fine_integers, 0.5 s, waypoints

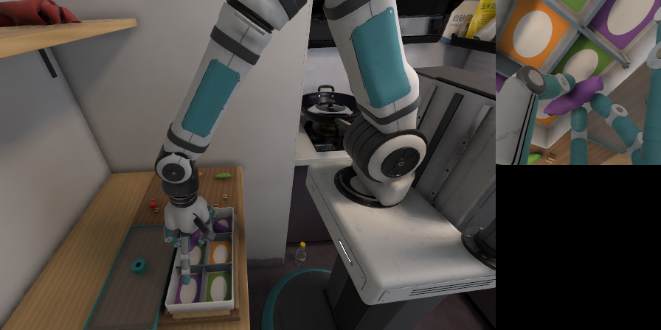R 487 -11 102, 6 -1 -100, 94 -33 6, 25, tips 0 -18 146, 100 -33 140, 12 16 146, -12 19 146, -89 -29 145. Base. Camera 366 363 598, -7 -81 -59, -99 11 -3
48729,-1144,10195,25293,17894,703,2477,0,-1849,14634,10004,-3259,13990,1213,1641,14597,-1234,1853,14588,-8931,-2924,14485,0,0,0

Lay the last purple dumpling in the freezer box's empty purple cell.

49994,7274,7914,22562,20913,865,1046,0,-1320,14392,10059,-3278,13967,1053,1207,14401,-1096,1466,14454,-8943,-2919,14477,-36,11,0
